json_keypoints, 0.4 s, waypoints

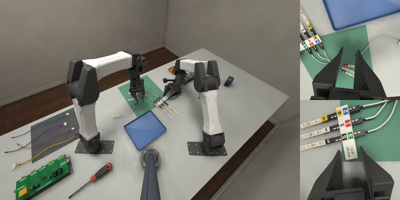R 395 -106 18, -41 38 -83, 74 67 -6, 41. L 296 65 104, -15 -14 -98, -15 98 -11, 29. Camera -87 1 634, 59 1 -81, 2 -100 0
{"right": {"points": [444.0, -151.7, 117.2, 372.7, -126.4, 19.3, 418.0, -85.6, 15.8]}, "left": {"points": [314.6, 82.0, 221.2, 292.4, 89.3, 101.0, 299.9, 41.4, 106.6]}}

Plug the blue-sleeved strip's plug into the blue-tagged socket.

{"right": {"points": [442.2, -155.9, 134.5, 371.0, -130.3, 36.5, 416.2, -89.4, 33.3]}}
